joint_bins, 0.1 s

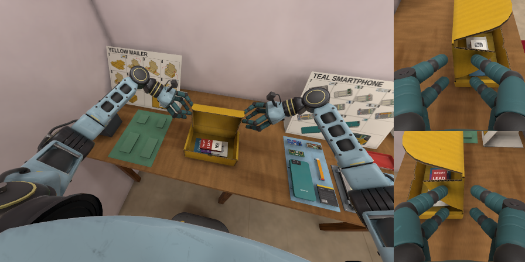R joints 42 35 -36 81 96 -79 22, 535 -109 174, 1 79 -62, 100 0 2, 29, tips 19 -23 130, 19 23 131, -19 23 131, -19 -23 131. L joints 42 40 -36 81 100 -79 19, 532 143 174, 2 -79 -62, -100 -1 -2, 30, tips 18 23 131, 19 -23 131, -19 -23 131, -19 24 131. Torso joints 742. Base. Head 12 55. Camera 125 15 629, 56 12 -82, 21 -98 0

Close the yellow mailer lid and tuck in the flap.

117 134 130 142 125 138 124 68 128 128 128 128 128 128 128 128 128 128 128 128 117 135 130 142 126 140 123 68 128 128 128 128 128 128 128 128 128 128 128 128 128 128 128 128 128 128
